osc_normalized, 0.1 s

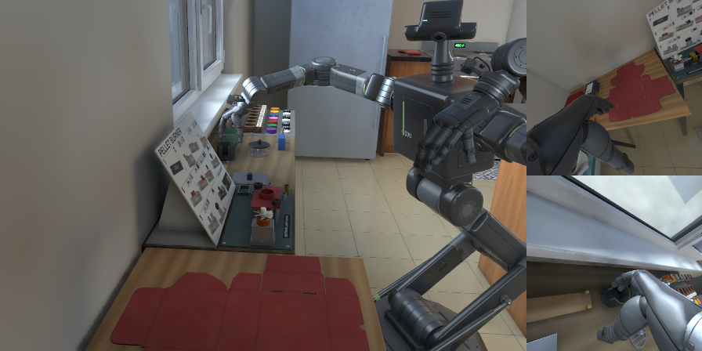R 538 -537 117, 0 1 -100, 51 -86 -1, 81, tips 15 -1 125, 24 94 126, 6 95 125, -10 40 66, -21 39 60. L 328 428 334, 0 0 -100, -100 0 0, 96, tips 15 12 123, 21 -106 124, 4 -106 125, -13 -107 122, -28 -104 102. Base. Camera 922 1155 630, -27 -89 -36, -96 28 2

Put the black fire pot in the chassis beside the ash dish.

[-0.004, -0.139, -0.024, -0.002, 0.002, 0.010, -0.69, 0.000, 0.000, 0.000, 0.000, 0.000, 0.000, 0.000, 0.000, 0.000, 0.000, 0.000, 0.000, 0.000, 0.000, 0.000, 0.000, 0.000, 0.000, 0.000, 0.000, 0.000, -1.00, 0.000, 0.000, 0.000, 0.000, 0.000, 0.000, 0.000, 0.000, 0.000, 0.000, 0.000, 0.000, 0.000, 0.000, 0.000, 0.000, 0.000, 0.000]
